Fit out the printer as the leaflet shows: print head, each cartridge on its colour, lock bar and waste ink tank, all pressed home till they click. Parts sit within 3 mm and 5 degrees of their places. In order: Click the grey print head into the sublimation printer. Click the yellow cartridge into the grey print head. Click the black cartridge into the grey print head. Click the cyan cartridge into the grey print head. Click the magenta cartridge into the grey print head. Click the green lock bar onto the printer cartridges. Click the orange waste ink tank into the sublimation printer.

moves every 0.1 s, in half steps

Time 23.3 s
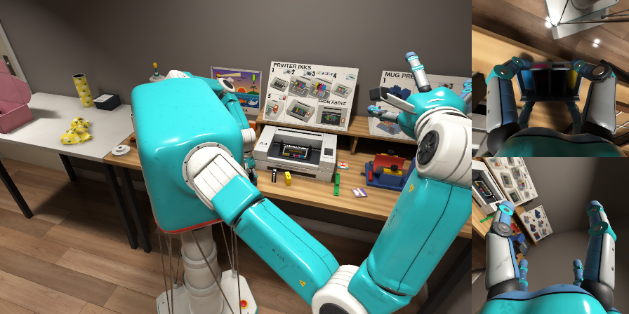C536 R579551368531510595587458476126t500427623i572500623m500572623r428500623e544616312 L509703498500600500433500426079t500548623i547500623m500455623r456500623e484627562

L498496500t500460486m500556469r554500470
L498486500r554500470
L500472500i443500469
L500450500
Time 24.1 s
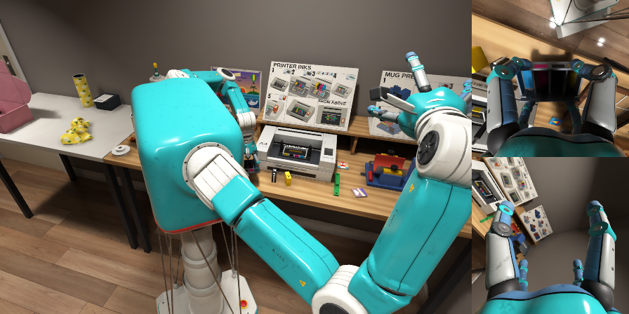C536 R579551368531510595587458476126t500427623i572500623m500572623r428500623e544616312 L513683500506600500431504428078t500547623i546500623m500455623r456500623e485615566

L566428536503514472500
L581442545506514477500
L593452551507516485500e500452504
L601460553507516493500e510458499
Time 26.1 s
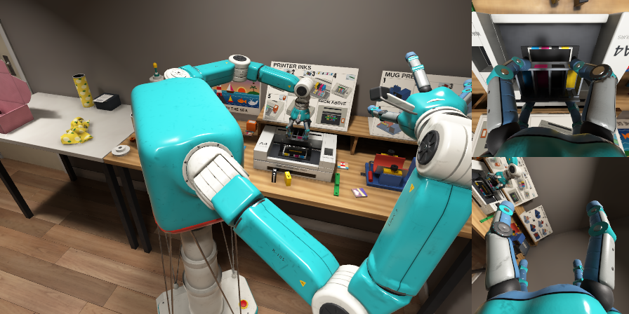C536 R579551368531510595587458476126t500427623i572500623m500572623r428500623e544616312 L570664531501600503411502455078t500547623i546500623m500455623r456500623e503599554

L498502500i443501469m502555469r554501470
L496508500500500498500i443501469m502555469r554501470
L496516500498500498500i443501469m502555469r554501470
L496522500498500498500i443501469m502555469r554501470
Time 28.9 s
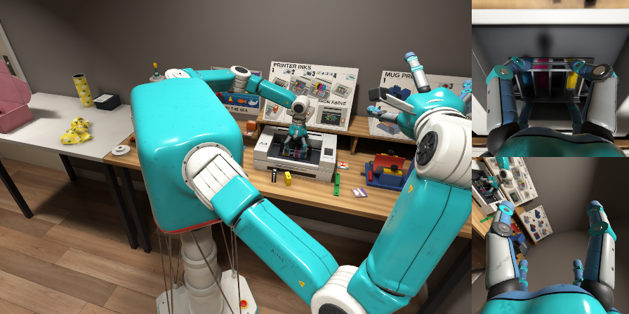C536 R579551369531510595587458476126t500427623i572500623m500572623r428500623e544616312 L570684530502600499411501454078t500546622i546500622m500455623r456500623e503610552

L500492502506500497500
L500492504508500497500
L500496502506500497500
L500504502504500498500
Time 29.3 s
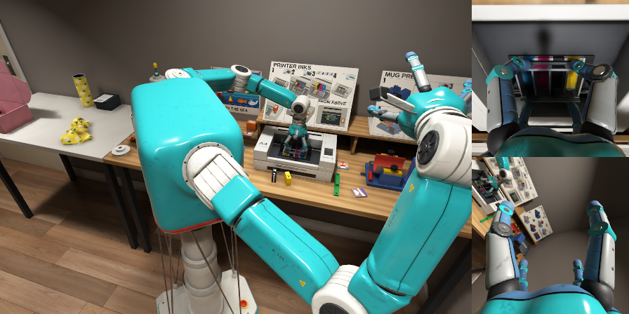C536 R579551368531510595587458476126t500427623i572500623m500572623r428500623e544616312 L570683531503600503411504455078t500546622i546500622m500455623r456500623e503609552

L500510500
L498512500
L500518500
L502524500
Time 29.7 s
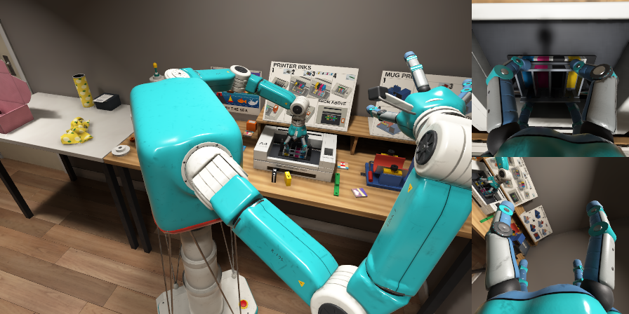C536 R578551368531510595587458476126t500427623i572500623m500572623r428500623e544616312 L570684531505600504411506455078t500546622i546500622m500455623r456500623e503610552

L502530500
L502534500
L504530500
L504524500
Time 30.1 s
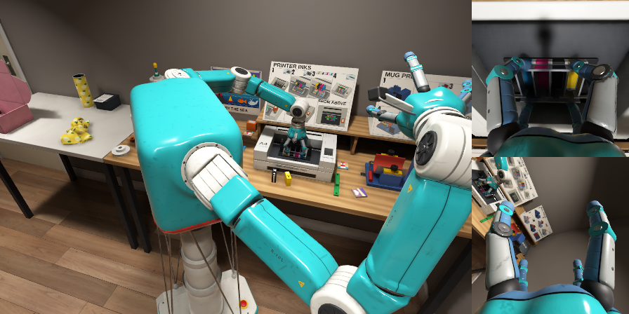C536 R578551368531510595587458476126t500427623i572500623m500572623r428500623e544616312 L570687531504600504411505454077t500546622i546500622m500455623r456500623e503611552

hold
hold
hold
L502510500
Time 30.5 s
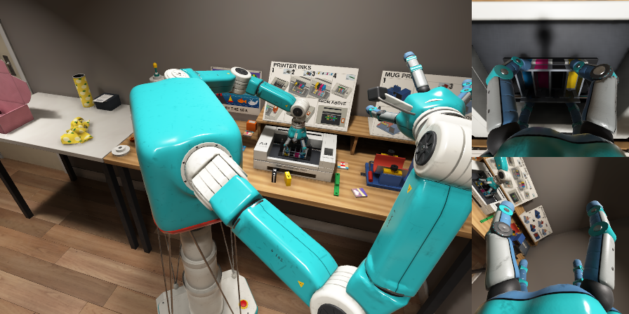C536 R578551368531510595587458476126t500427623i572500623m500572623r428500623e544616312 L570687531503600504411505454078t500546622i546500622m500455623r456500623e504611551

L500500500500500500500t500470493i454500482m500546481r546500481
L500498498t500490499i482500498m500518498r518500498
Lt500501500i500500501m500499500r499500500
Lt500502500i501500500m500498500r498500500
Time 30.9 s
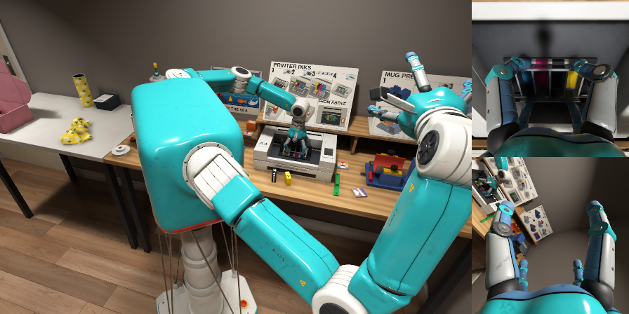C536 R579551369531510595587458476126t500427623i572500623m500572623r428500623e544616312 L570687531503600503411504454081t500548623i547500623m500454623r454500623e503611552

Lt500503500i502500500m500498500r498500500
Lt500503500i503500500m500497500r497500500
Lt500505500i505500500m500494500r494500500
L498498500i505500500r494500500
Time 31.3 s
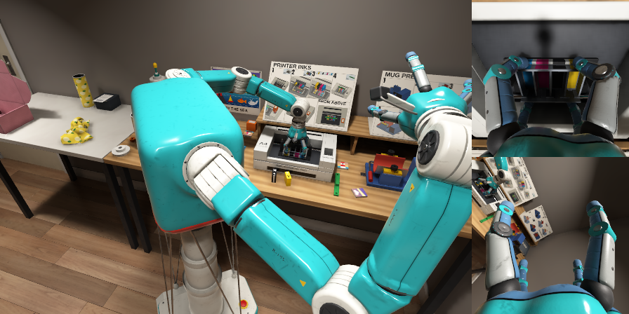C536 R579551369531510595587458476126t500427623i572500623m500572623r428500623e544616312 L570687531503600504411505454089t500552623i551500623m500450623r450500623e503611552

Lt500501500i503500500r496500500
Li501500500m500499500r499500500
L498496500i499500500m500501500r501500500
L498486500m500501500
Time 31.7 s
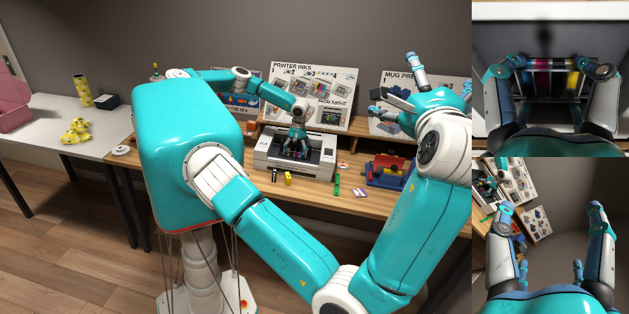C536 R579551369531510595587458476126t500427623i572500623m500572623r428500623e544616312 L570687531503600504411505454093t500553623i554500623m500447623r446500623e503611552

L500472500
L500452500
L497436494t500496500i495500500m500504500r504500500
L489434471502498496500t500488500i487500500m500512500r512500500
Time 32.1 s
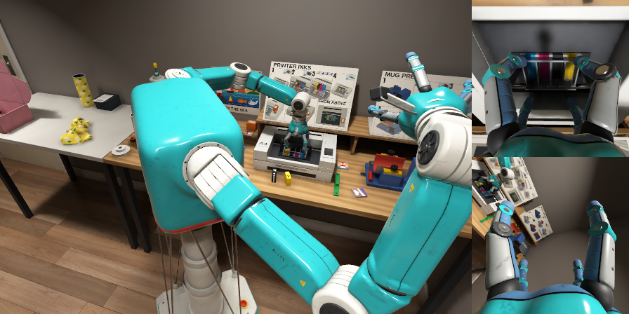C536 R579551369531510595588458476126t500427623i572500623m500572623r428500623e544616312 L570678531503600504411505455091t500552623i552500623m500448623r448500623e503606554

L479444446503494490500i487500500m500512500r512500500
L471464428502488476500t500492500i488500500m500512500r512500500
L466482417497484464500t500494500i488500500m500512500r512500500
L463494405489480471500t500489500i489500500m500511500r512500500
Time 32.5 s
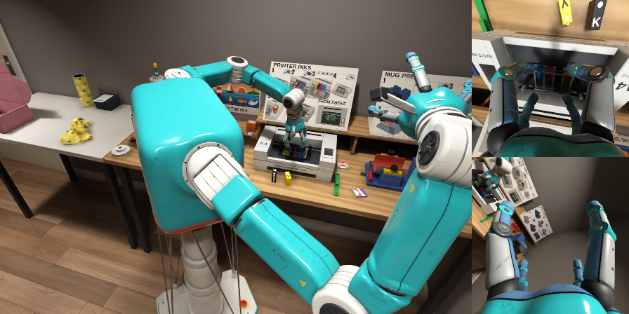C536 R579551368531510595588458476126t500427623i572500623m500572623r428500623e544616312 L565669516520598505417520448065t500540623i537500623m500462623r462500623e499601558

L462502399484478483500t500490500i495500500m500505500r505500500
L464518401492476497500t500496500i496500500m500505500r505500500
L469532410505476508500i499500500m500501500r501500500
L478540434520478516500t500494499i489500497m500511497r511500497
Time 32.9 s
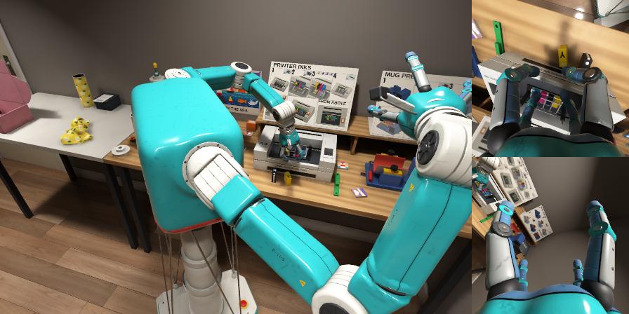C536 R579551369531510595587458476126t500427623i572500623m500572623r428500623e544616312 L557674495523597505428521433050t500532623i531500623m500469623r469500623e505607551

L488540459530482517500t500497500i499500500m500501500r501500500
L494536478531486513500t500494498i490500497m500510497r510500497
L495528490527490509500t500501501i504500501m500497501r497500501
L498518496516494504500
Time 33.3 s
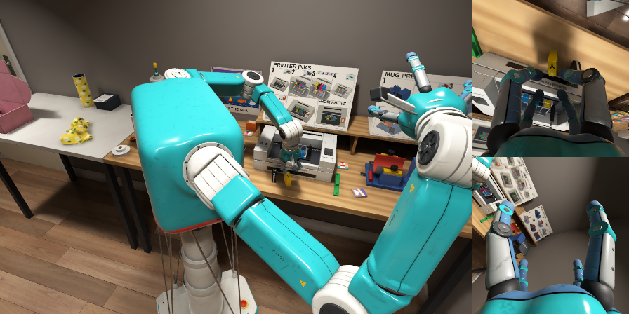C536 R579551368531510595587458476126t500427623i572500623m500572623r428500623e544616312 L555682490511595528434528431038t500527622i524500621m500476621r476500621e515611535

L498512498510496501500i506500502
L498506500m500497501r497500501
L500502498
hold
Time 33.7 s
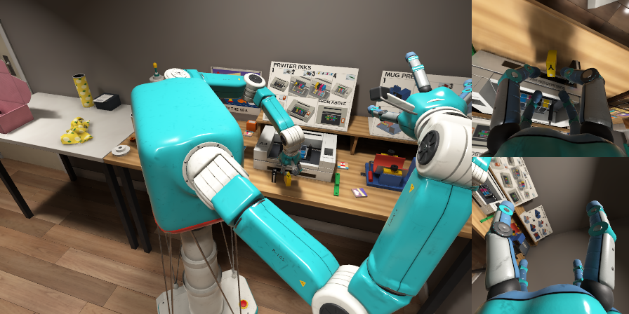C536 R579551368531510595587458476126t500427623i572500623m500572623r428500623e544616312 L555684490509594533435531431046t500530623i529500623m500471623r471500623e516612532

hold
hold
L498506502
L497518506
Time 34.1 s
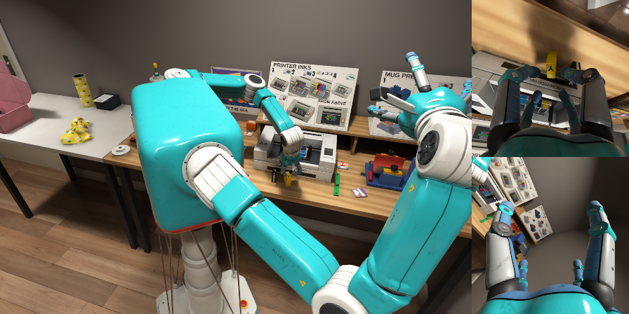C536 R579551368531510595587458476126t500427623i572500623m500572623r428500623e544616312 L555686490509594533435531431046t500530623i530500623m500471623r471500623e516612532

L499530512500500502500
L499538514
L501542514
L501538514
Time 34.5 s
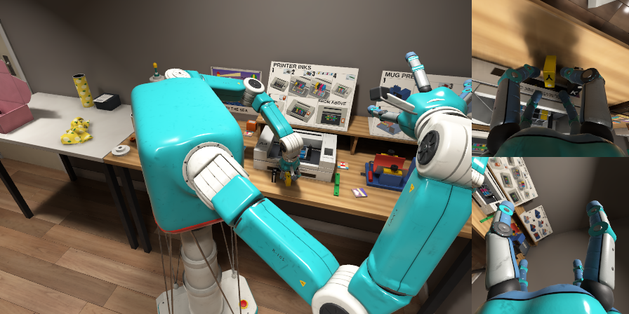C536 R579551368531510595587458476126t500427623i572500623m500572623r428500623e544616312 L556694493508594533434530431046t500530623i530500623m500471623r471500623e515617532

L501530512
L501520508
L500510504
L498506502t500496500i496500500m500504500r504500500
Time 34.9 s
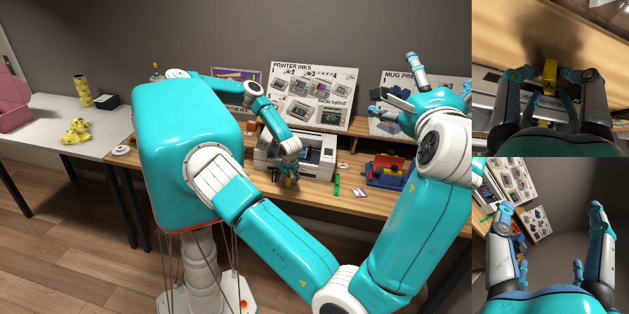C536 R579551368531510595587458476126t500427623i572500623m500572623r428500623e544616312 L556699495509594533434530431046t500529623i530500623m500471623r471500623e514619531

Lt500488500i488500500m500512500r512500500
L498500500t500488500i488500500m500512500r512500500
L500500500t500495499i493500498m500507498r507500498
Lt500484491i476500486m500524486r524500486
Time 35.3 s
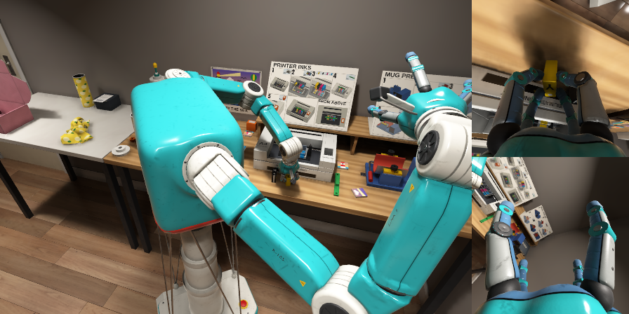C536 R579551368531510595587458476126t500427623i572500623m500572623r428500623e544616312 L556699495509594533434530431029t500521624i522500624m500478624r479500624e514620531

L498500500t500472480i460500468m500540468r539500469
Lt500466473i456500458m500544458r543500458
Lt500467473i456500458m500543458r544500457
Li456500457m500544457r544500456
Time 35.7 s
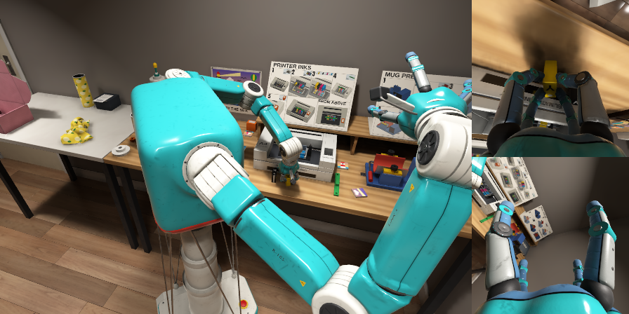C536 R579551368531510595587458476126t500427623i572500623m500572623r428500623e544616312 L556700495509594533434530431024t500518621i520500622m500481622r481500622e514620531

L498496500
L498486500
L498472500
L498452500
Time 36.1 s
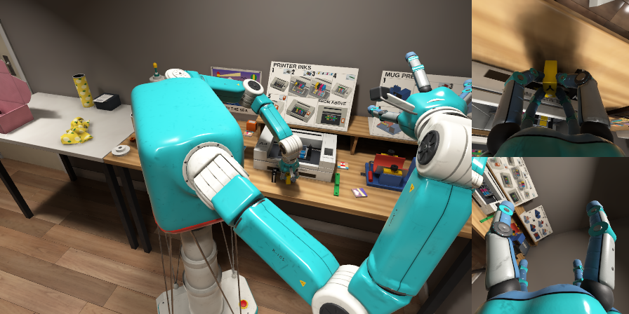C536 R579551368531510595588458476126t500427623i572500623m500572623r428500623e544616312 L556696495509594533434530431024t500518621i520500622m500481622r481500622e514618532

L500434500496500502500
L500416502484506504500
L499406506470514505500
L499406514460518506500
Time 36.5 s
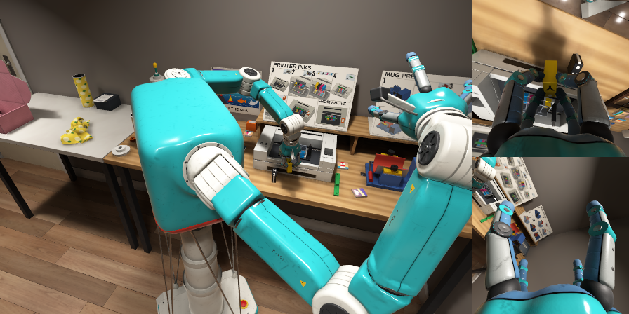C536 R579551368531510595588458476126t500427623i572500623m500572623r428500623e544616312 L556678495508598517429517432024t500518621i520500622m500481622r481500622e512608541

L502408526458518504500
L507414548474522502500
L509422571494524503500
L513448591508524501500
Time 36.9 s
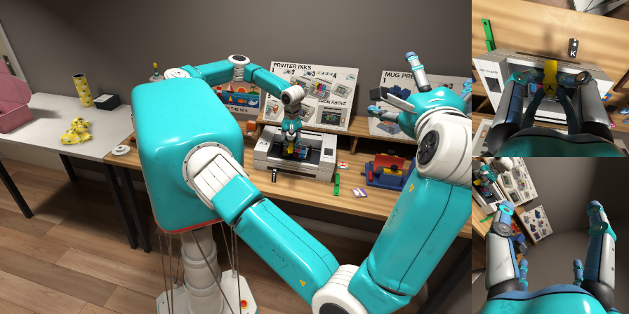C536 R579551368531510595587458476126t500427623i572500623m500572623r428500623e544616312 L558660507508600501418507443024t500518621i520500622m500480622r481500622e502599555

L514478601518522500500
L511500591528518499500
L509508573534514497500
L505510554532512497500
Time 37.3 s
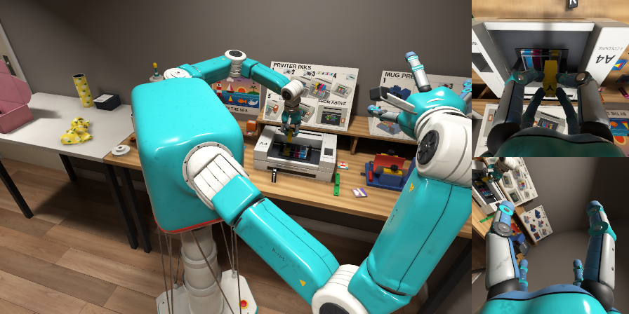C536 R579551369531510595588458476126t500427623i572500623m500572623r428500623e544616312 L560661526510597520412518457024t500518621i520500622m500481622r481500622e499595559

L504512540524510498500
L502512524514506499500
L501510514508504499500
L501504506
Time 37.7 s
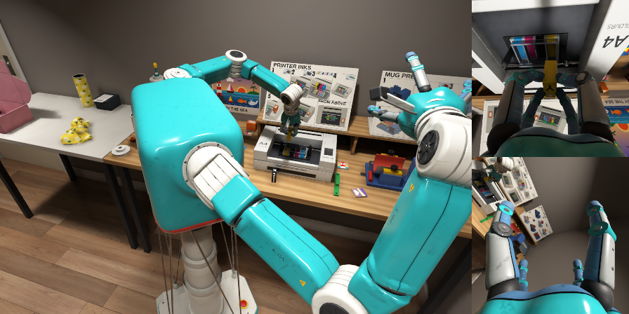C536 R579551369531510595587458476126t500427623i572500623m500572623r428500623e544616312 L561664532512595530410523463024t500518621i520500622m500480622r481500622e499595558

L498502502
hold
hold
hold
L496502498498500496500
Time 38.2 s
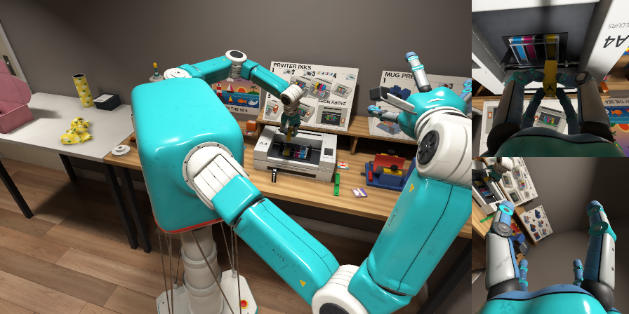C536 R579551368531510595587458476126t500427623i572500623m500572623r428500623e544616312 L561664532512595530410523463024t500518621i520500622m500480622r481500622e499596558

L494508499495500492500
L494514499495500492500
L494522497497500494500
L496530498500500496500t500469475m500544456r544500455
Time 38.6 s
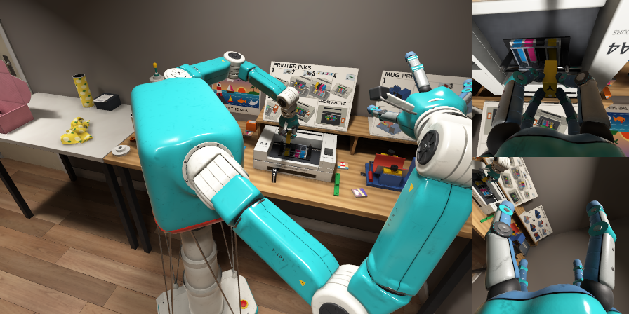C536 R579551369531510595587458476126t500427623i572500623m500572623r428500623e544616312 L560668532516595527411526462024t500518621i520500622m500480622r481500622e497598560

L498534498
L498530500
L498524500
L500518502
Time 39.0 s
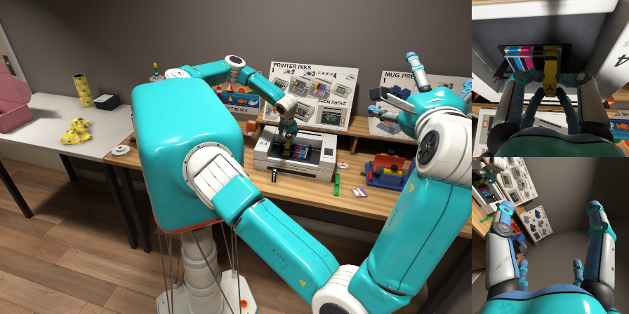C536 R579551369531510595587458476126t500427623i572500623m500572623r428500623e544616312 L560675532517595527411527462024t500518621i520500622m500480622r481500622e497602560

L500512502
L498510502
L498510500
L500512500
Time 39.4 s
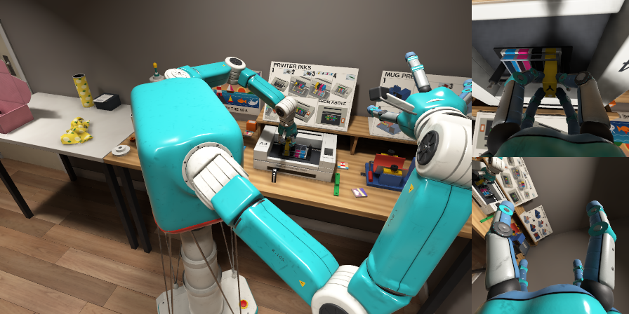C536 R579551368531510595587458476126t500427623i572500623m500572623r428500623e544616312 L560678532517595527411527462024t500518621i520500622m500480622r481500622e497603559

L500512500
L500510500498502500500
hold
hold
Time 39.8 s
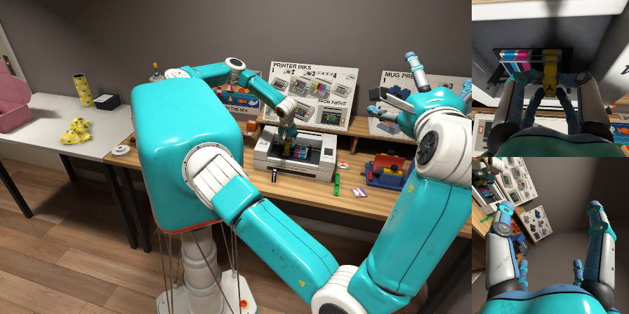C536 R579551368531510595587458476126t500427623i572500623m500572623r428500623e544616312 L560679532517595527412527462024t500518621i520500622m500480622r481500622e497604559

L500498498500500500500
L500492500
L500490500
L500490500498502500500
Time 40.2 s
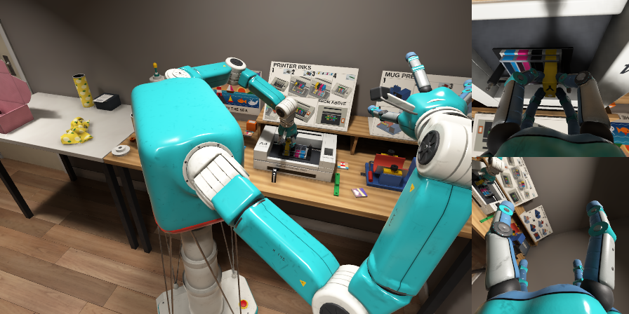C536 R579551369531510595588458476126t500427623i572500623m500572623r428500623e544616312 L560678532517595527412526461024t500518621i520500622m500480622r481500622e497603559

hold
L500494500496500498500
L500498498
L500504498
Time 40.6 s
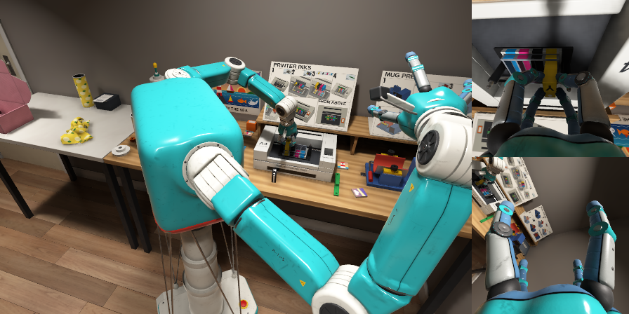C536 R579551369531510595587458476126t500427623i572500623m500572623r428500623e544616312 L560678532517595525412526461024t500518621i520500622m500480622r481500622e497603560

L502508498
L502510498500502500500
hold
hold
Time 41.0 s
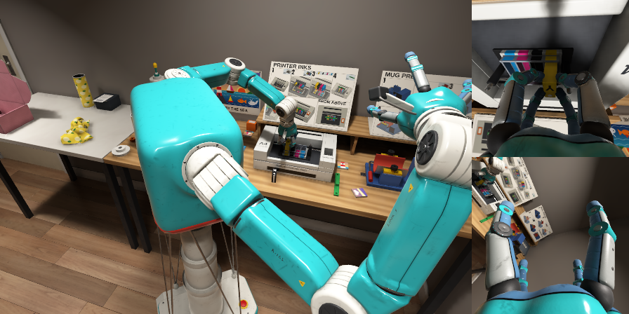C536 R579551368531510595587458476126t500427623i572500623m500572623r428500623e544616312 L560679532517595525412526461024t500518621i520500622m500480622r481500622e497604559

L500504498
hold
L500504498t500469477i456499458r544499455
L500508498
L500514498
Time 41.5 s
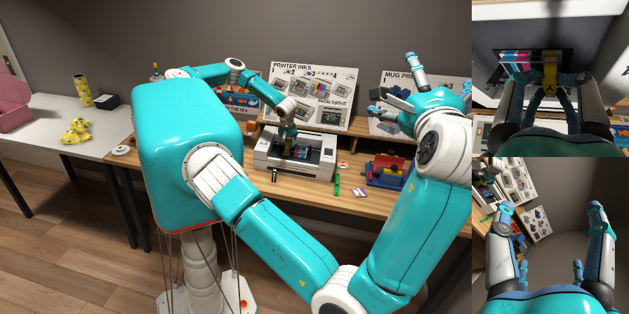C536 R579551368531510595587458476126t500427623i572500623m500572623r428500623e544616312 L560679532517595525412526461024t500518621i520500622m500480622r481500622e497604559

L502518498
L500524498
L500528498
L500530498t500468474i456500457r544500456
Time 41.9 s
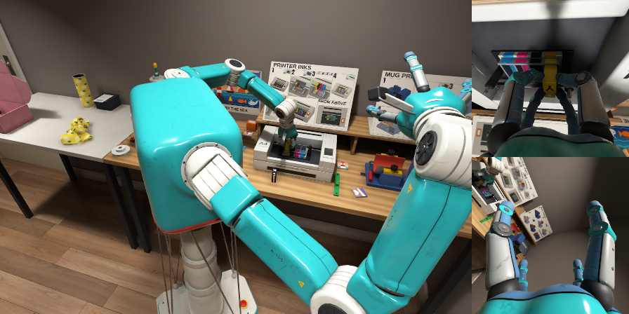C536 R578551368531510595587458476126t500427623i572500623m500572623r428500623e544616312 L560681532517595526412527461024t500518621i520500622m500480622r481500622e497605559

L502524498
hold
L502522500
hold
L502520500
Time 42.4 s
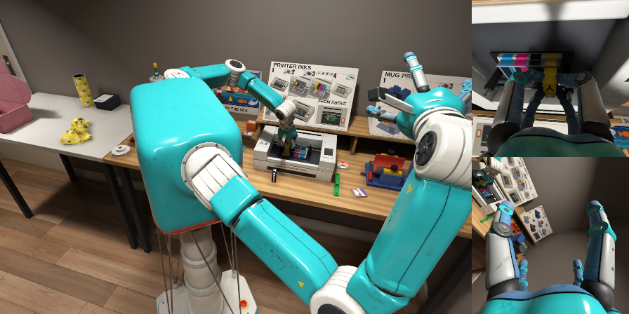C536 R578551368531510595587458476126t500427623i572500623m500572623r428500623e544616312 L560681532518595527412527461024t500518621i519500622m500480622r480500622e497606559

L500510500498500500500
L500500500500500500500t500474482i463500470m500538470r538500470
L500496500t500490495i485500493m500516493r515500493
Lt500501500i501500500m500499500r499500500
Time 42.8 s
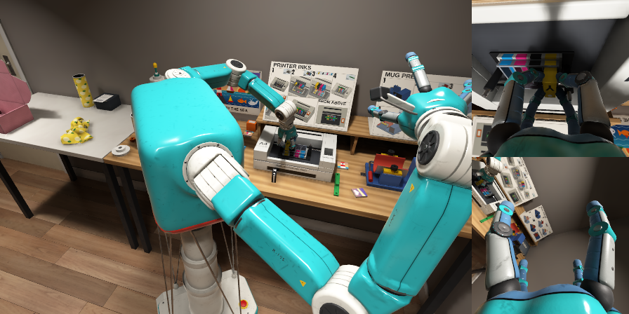C536 R579551368531510595588458476126t500427623i572500623m500572623r428500623e544616312 L560681532517595527412527461026t500519621i520500622m500480622r481500622e497605559

Lt500502500i502500500m500498500r498500500
Lt500502500i503500500m500497500r497500500
Lt500502500r497500500
Lm500498500
Li501500500
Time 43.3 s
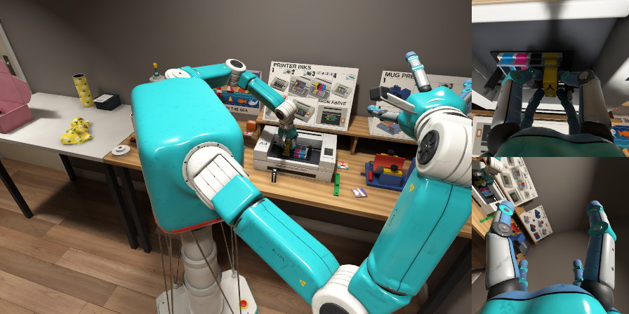C536 R579551369531510595587458476126t500427623i572500623m500572623r428500623e544616312 L560681532518595527412527461033t500523622i523500622m500476622r476500622e497605559

L498496498t500500499
L498486498
L498472498t500504500i504500500m500496500r496500500
L493458491t500506501
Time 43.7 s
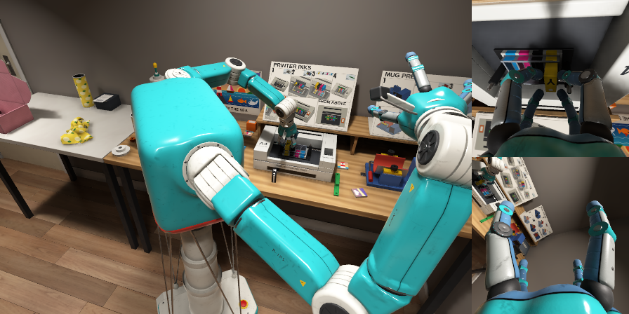C536 R579551369531510595587458476126t500427623i572500623m500572623r428500623e544616312 L560677532518595527412527461037t500525622i525500622m500474622r474500622e497604559

L486452477498498498500i504500501m500496501r496500501
L471462451485498489500i503500501r497500501
L455480426470496483500t500502501
L445492413466492481500m500499500
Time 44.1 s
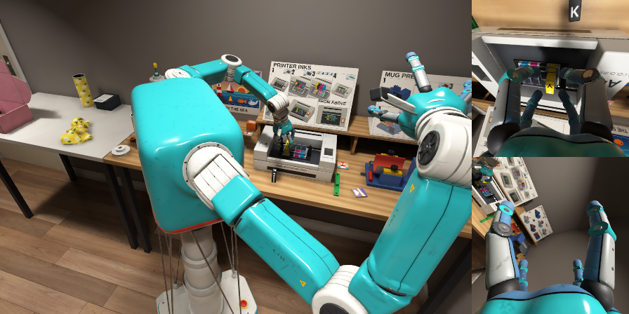C536 R579551369531510595588458476126t500427623i572500623m500572623r428500623e544616312 L553671519526596513416529455044t500529623i529500623m500471623r471500623e493601563

L445498409468490485500i501500500m500499500
L447514407484488496500
L453530412503484508500
L468538435524484516500
